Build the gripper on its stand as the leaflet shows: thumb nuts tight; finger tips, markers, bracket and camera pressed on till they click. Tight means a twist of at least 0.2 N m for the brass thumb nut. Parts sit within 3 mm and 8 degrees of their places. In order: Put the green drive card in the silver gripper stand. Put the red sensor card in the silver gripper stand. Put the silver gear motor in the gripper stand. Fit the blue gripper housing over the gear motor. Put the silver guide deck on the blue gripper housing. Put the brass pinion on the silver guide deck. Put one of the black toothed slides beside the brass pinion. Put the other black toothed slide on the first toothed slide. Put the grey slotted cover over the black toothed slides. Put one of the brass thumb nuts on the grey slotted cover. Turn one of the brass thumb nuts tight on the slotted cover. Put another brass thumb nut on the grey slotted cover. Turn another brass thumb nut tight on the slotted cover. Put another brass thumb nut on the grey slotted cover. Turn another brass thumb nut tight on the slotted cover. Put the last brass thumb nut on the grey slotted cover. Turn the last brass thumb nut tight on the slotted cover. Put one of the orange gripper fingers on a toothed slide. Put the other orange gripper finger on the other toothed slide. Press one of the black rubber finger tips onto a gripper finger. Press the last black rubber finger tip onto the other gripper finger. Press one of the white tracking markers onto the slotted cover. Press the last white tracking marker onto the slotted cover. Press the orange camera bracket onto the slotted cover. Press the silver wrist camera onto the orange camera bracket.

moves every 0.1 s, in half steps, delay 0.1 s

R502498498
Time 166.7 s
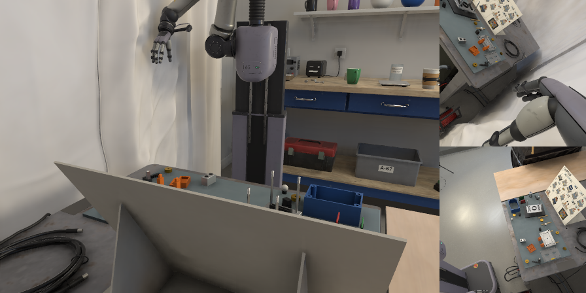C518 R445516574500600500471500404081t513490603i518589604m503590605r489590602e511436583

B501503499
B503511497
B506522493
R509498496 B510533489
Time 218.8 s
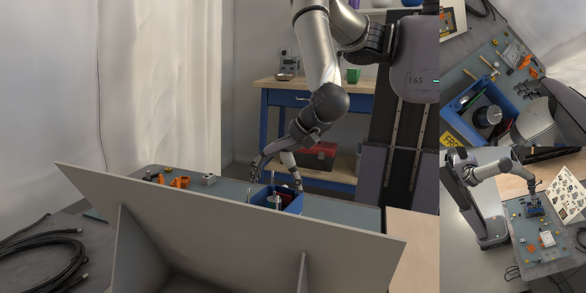C518 R530571402502600496418504557081t513486601i517592603m504592604r490592601e552474445

Rr499501500
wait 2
B500497500
B500488500
B500474500
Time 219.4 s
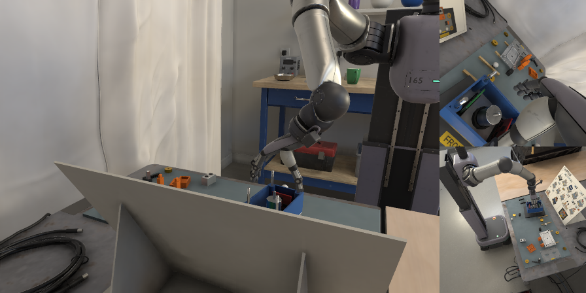C518 R530571402502600496418504557081t513486601i517592603m504592604r489593601e552474445

B499461500
B499451499
B499444499
B500440499
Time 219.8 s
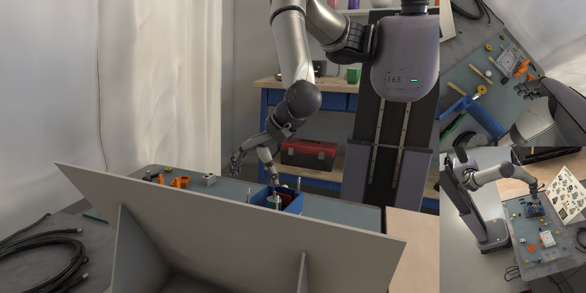C518 R516571409502600496418504557081t513486601i517592603m504592604r489593601e538474452

B500439499
B499441499
R502498500 B499446500
B500454500
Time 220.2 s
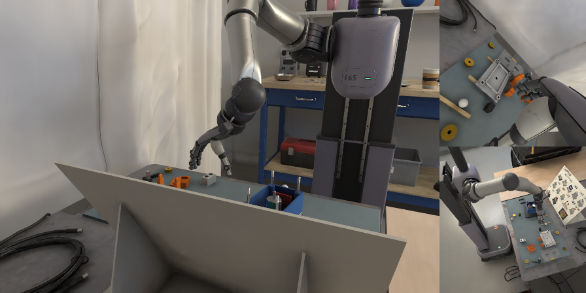C518 R492571422502600496418504557081t513486601i517592603m504592604r489593601e514474465

B500464500
B499477500
B499490500
hold
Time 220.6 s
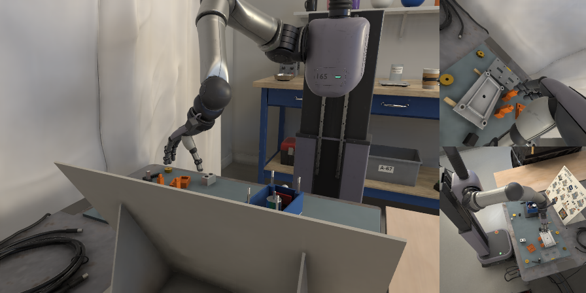C518 R477571430503600496418505557081t513486601i517592603m504592604r489593601e500474472

hold
hold
hold
hold
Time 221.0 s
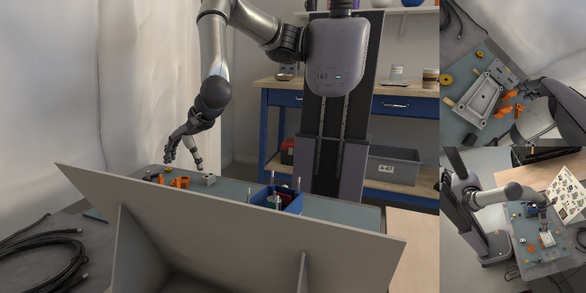C518 R478571430502600496418504557081t513486601i517592603m504592604r489593601e499474472

hold
hold
hold
Rt500501501i501499501r500494501
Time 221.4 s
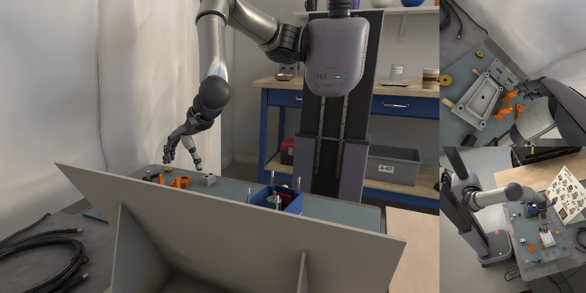C518 R477571430502600496418504557081t513486601i517592603m504592604r489593601e499474473

Rt500502501i502498501m501499500r500472500
Rt500503502m501498501r502446481
Ri502498501r502448459
Rm501498501r499467459
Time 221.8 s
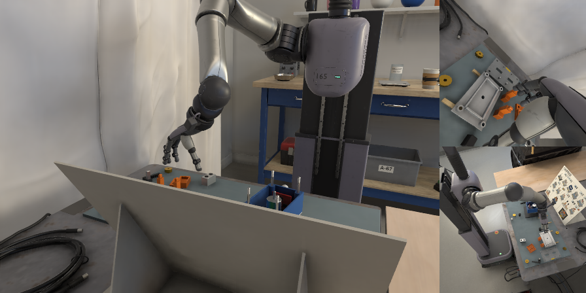C518 R477571430502600496418504557081t513487602i519591604m504592604r492566600e499474473

Rr499492473
Rr501499491
Rr501500495
R500502502500490502500t500509501i500492501m500492500
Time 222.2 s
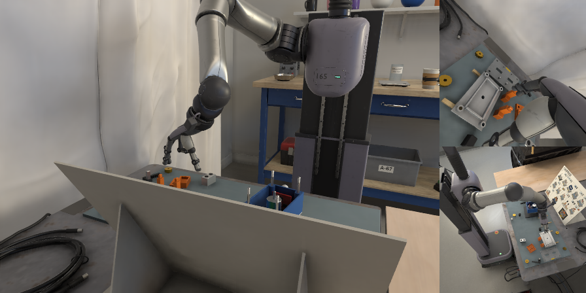C518 R477571430502600496418504557081t513489603i520590604m505590605r491534559e499474473

R493508503502470502500i500489501m500489500r501500497
R487514503501446504500t500508501i500494501
R483522505503422507500t500504500i500496500
R478526506502406509500t500507501i500497500m500498500
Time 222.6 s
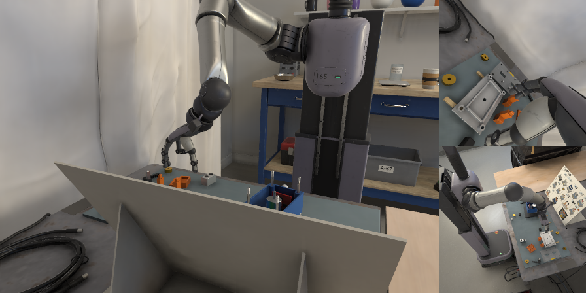C518 R476572430502600497410503544070t513498604i520580605m505580605r492534556e499473474

R476528505502398511500t500502500i500498500
R476530507500396510500
R478532508500396510500
R478532508498396508500e451526570
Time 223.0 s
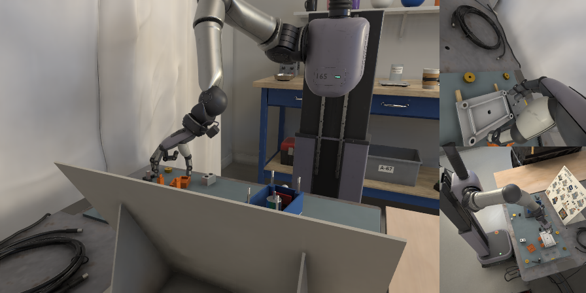C518 R471577431497600498401497486065t513501605i520578606m505579605r492534555e496472478

R478530508496396507500e440542592
R476532509494398509500
R476536509494406509500
R480538508496426507500
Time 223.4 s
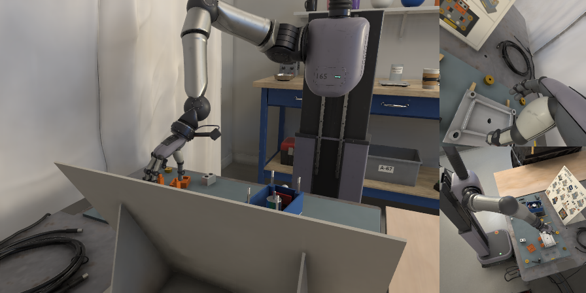C518 R467583432495600494429492430066t513501604i520579606m505579605r492534555e487478491

R486538507497454505500
R493528505
R498516502
hold
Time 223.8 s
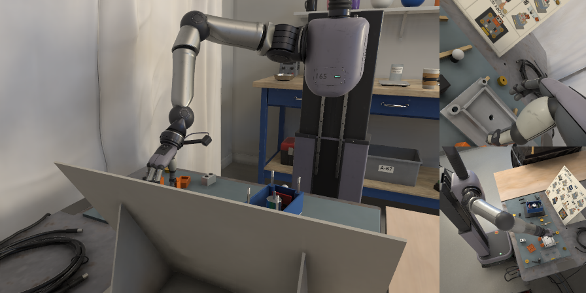C518 R464590433495599490457489411066t513501604i520579606m505579605r492534555e482489502

R500500498500500500500
hold
hold
R502512500
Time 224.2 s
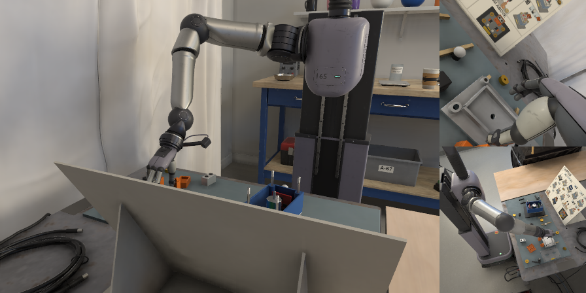C518 R464591433495599490457489410066t513501604i520579606m505579605r492534555e482490502

R502524500
R502534500
R500530500
R502520500
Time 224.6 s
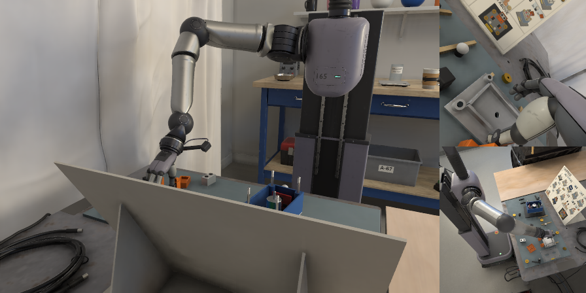C518 R464594433495599490457489410066t513501604i520579606m505579605r492534555e482493502

hold
R502502500
Rt500505500i500497500m500496500
Rt500512500i500489500m500488500
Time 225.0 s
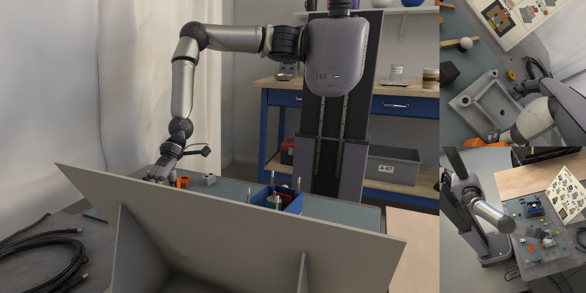C518 R464597433495599490457489410066t513501604i520579606m505579605r492534555e482495501

Ri500489500
Rt500505500i500490500m500493500
Rt500501500i500501500m500499500
Rt500512499i499496500m500495499r500500499
Rt501523497i499491499m500490498r500500497
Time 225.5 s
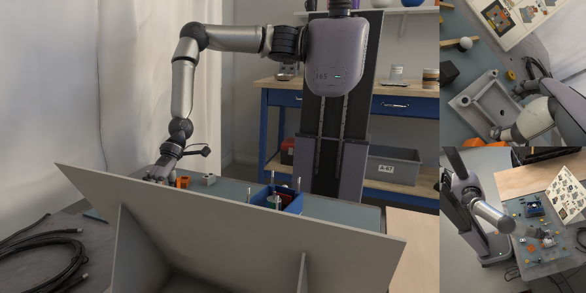C518 R463597433495599490457488410052t513507605i520571606m505571605r492534555e482496501

Rt502530494i499486498m500486497
hold
Rt502530493i499484498m500484496r500500498
Rr500500498
Rr500500498
Rm499484497r500500498
hold
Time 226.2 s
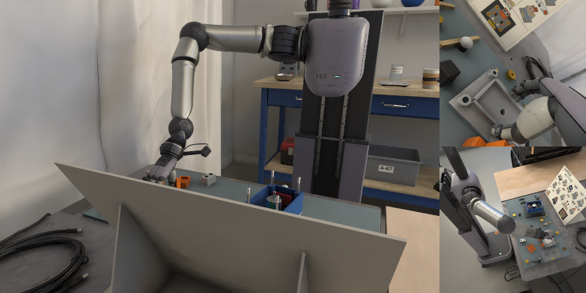C518 R464597433495599490457489410048t513510605i520570605m506570605r492534550e481496501

Rr500500498
hold
R502500498
R501500496r500501499
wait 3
R502480498i499486498m500485497r500501499
R502458498
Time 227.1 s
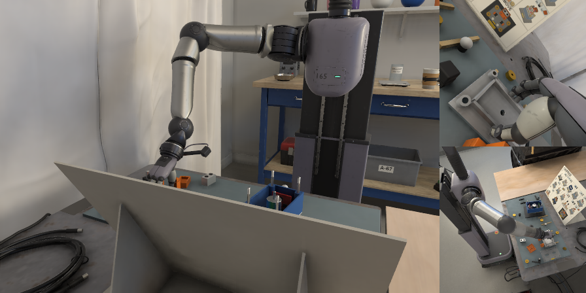C518 R464597433495599490457489410048t513509605i520570605m505570605r492535548e482496501

R503424496
R509398496500504500500
R527384487500516498500
R548384477500534498500
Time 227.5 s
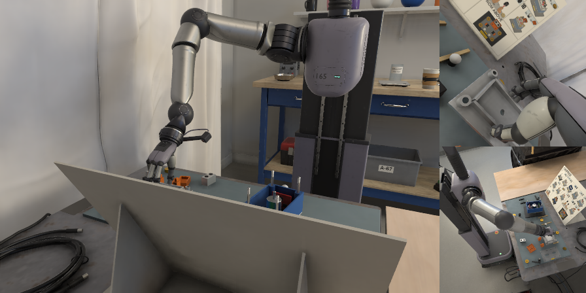C518 R464584432495599490456489411048t513509604i520570605m506570605r492536547e483486502

R572402466503556496500t503529493r499501500e578380408
R595426456505572497500
R610452451505584497500
R619468449505590497500t502528494m499486496
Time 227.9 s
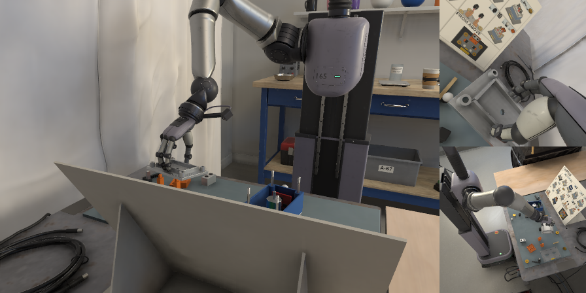C518 R477568425495600492429491430048t513509604i521570605m506570605r491536547e494465489

R625476448505592497500e631478378
R629480447503592495500
R631482447504592493500t502527494i498487498m500487497
R631482447502592492500
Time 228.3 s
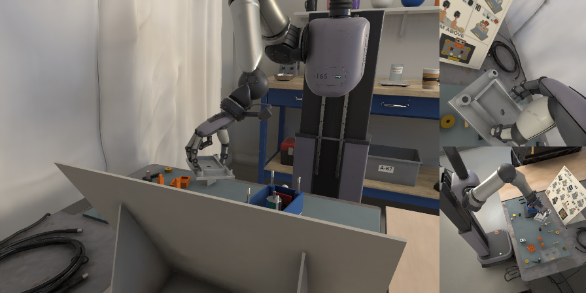C518 R497564416494600497403493478048t513509604i520570605m505570605r491536547e516459467

R631482447502592492500i499487499
R629482449500590492500t501527495
R618486453500582492500
R600494459499570494500
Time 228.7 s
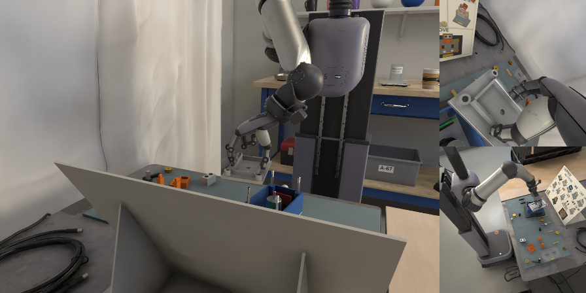C518 R519561406497600500406498533048t514509604i520570605m505570605r491536547e528466455

R568508475501546496500t501528494i499486498m499486497
R537520487501524496500t501529493
R515518497
R504508501498502500500t501530493i499486498m500485497
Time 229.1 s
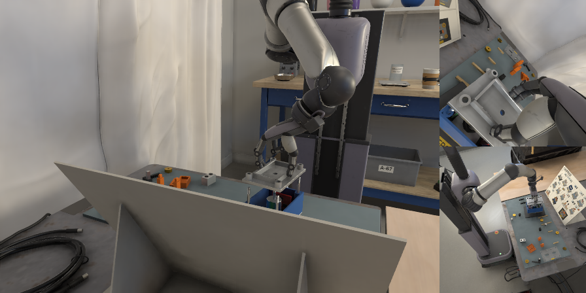C518 R530563402500600501418500557048t513509604i520570605m505570605r491536547e535476448

hold
hold
R502498500
hold
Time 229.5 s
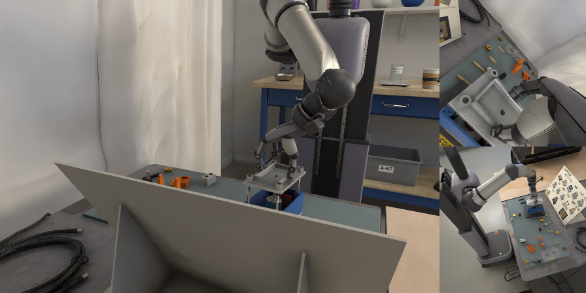C518 R530564402500600500418500557048t513509604i520570605m505570605r491537547e535477448

R500506502502500498500t502529494m499485497
R499512504
R499520504502500498500
R501524504t502528495i499487499m500486497
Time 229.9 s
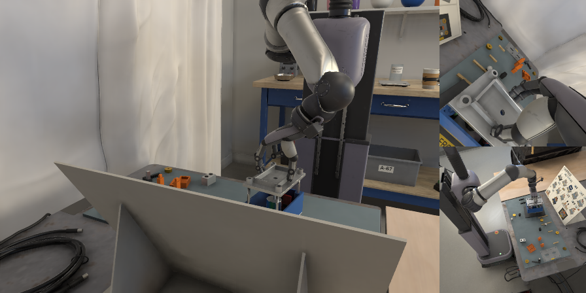C518 R530565402501600501418500557048t512509604i520570605m505570605r491536547e535478448

R502536502t502527495
R502542502
R502542500
R502530500t503529493i498486498m499485496
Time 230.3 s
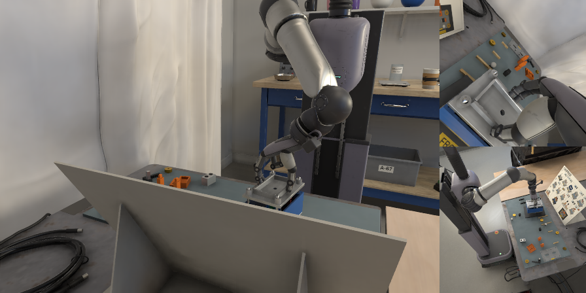C518 R530572402501600501418500557048t513509605i520570606m505570605r491536547e535482446

R502518502t503530493
R502506502
Ri499485498
hold
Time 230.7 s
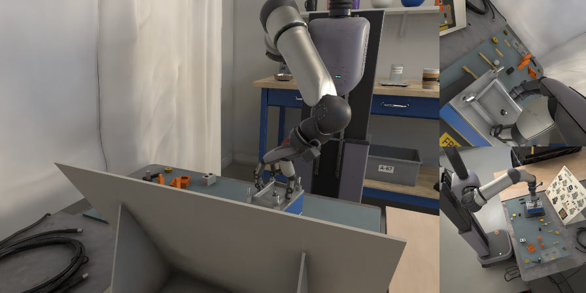C518 R530575402501600501418500557048t513509605i519570605m505570605r491536547e535485445

hold
Rt501516498i500493499m500492498
Rt499500500i499500500m500499500
Rt500498500i500502500m500501500
Rt500497500i500503500m500503500
R502500500t500497500i500504500m500504500
Rt500492500i500508500m500508500r500499502
Rt500494500m500509500r500499504
Rt500496500i500505500m500509500r500499504
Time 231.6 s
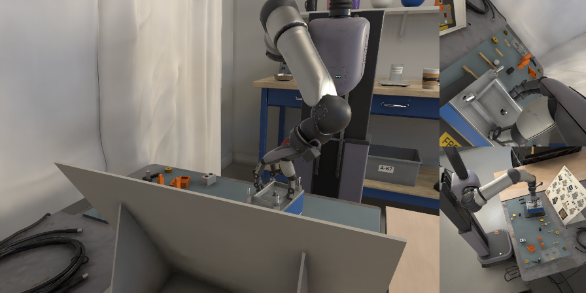C518 R530575402501600501418500557058t513504605i519575605m505574605r491536547e535485445

Ri500499500m501506500r500499505
Rt500501500m501504500r501499504
R502492500m501499500r501499504
R502480500t500503500
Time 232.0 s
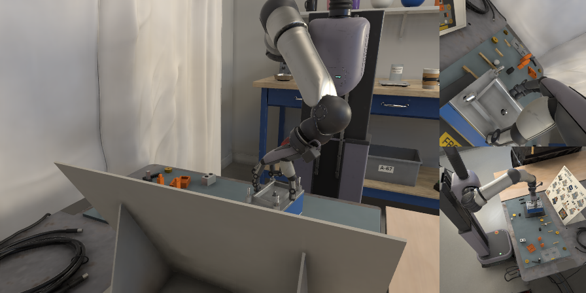C518 R530575402501600501418500557068t513500605i519579605m505583605r491535553e535485445

R502472500t500515500i500493500m500492500r500499500
R500470502t501526498i500488500m499487499r500500498
R500474502t500497500i500501500m499498500r500500501
Rm500502500r500500501
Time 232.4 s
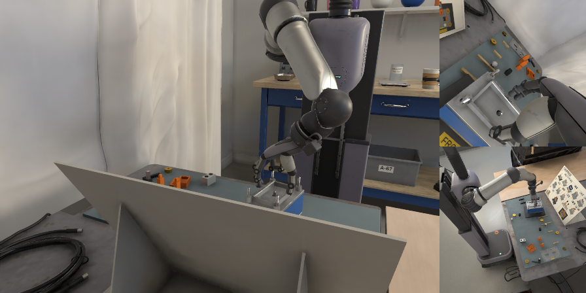C518 R530572402501600501418500557049t513512605i519572605m506576605r492534554e535483446

Rt499483500
hold
hold
hold
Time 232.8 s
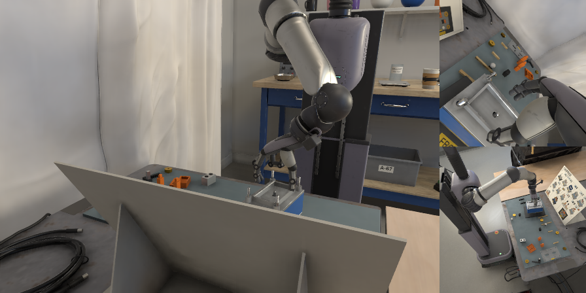C518 R530570402501600501418500557063t513502605i520577605m505577605r492534555e534482447

hold
R502498502
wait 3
R495486503t500509500i500492500m500491500e504486503
R487476505500498500500t500513500i500489500m500488500
R459482512500490500500i500489500
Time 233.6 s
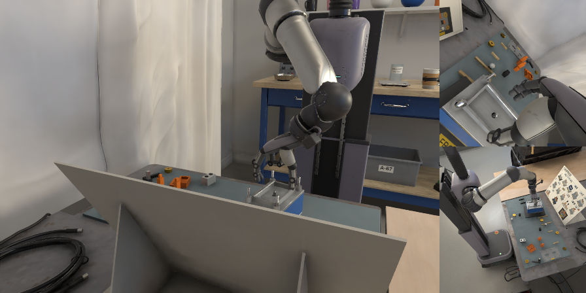C518 R529569402501600501418500557057t513504605i519574606m506574605r492534555e534481447

R427500520500482500500i500498500m500497500
R399518524500474500500t500501500i500498500m500498500
R382528527500470500500t500505499i500496499m500496499
R377532530500468500500t501516497i500490498m500491498r500500498
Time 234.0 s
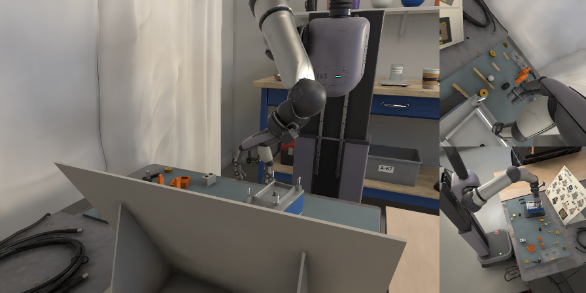C518 R516569406501600501412500548041t513513604i520567606m506566605r492534555e529477450

R375532532500468500500t500504500i500498500m500498500r499500500
R375532532500468500500t500496501i500502501m500502501r500500501e443504529
R376532530500468500500e447506530
R376532530498468500500
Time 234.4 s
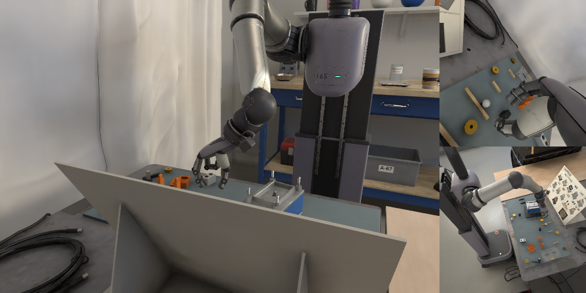C518 R494575411501600502404501530033t513518604i520564605m506563605r491534555e518477455

R376534530498468502500
R376534530498468502500
R376534530500468502500
R376532530500468502500
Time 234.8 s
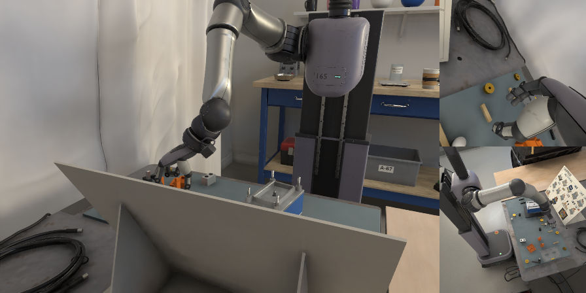C518 R471582416501600501401501510038t513514605i519565606m506565605r492534556e508480461

R375532532500468502500
R376532530498468502500
R377532530498468500500
R384530527498470500500
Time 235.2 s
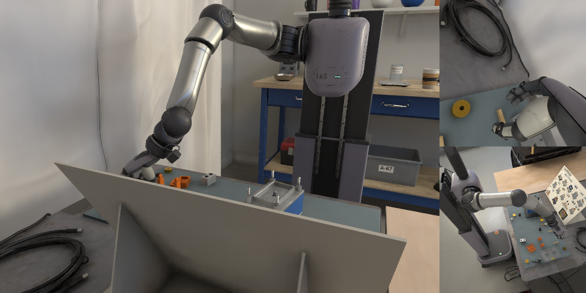C518 R449588421501600501400501491039t513514605i519565606m506565605r492534556e498487467

R393526525498472502500
R416520520498478502500
R440512514498484502500
R468504508
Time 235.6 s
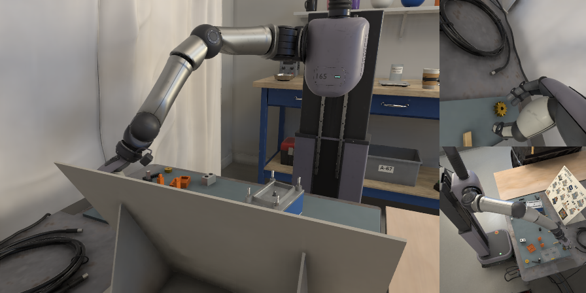C518 R432593425501600501403501475039t513514605i519565606m506565605r492534556e491499475

R485500503
hold
hold
hold
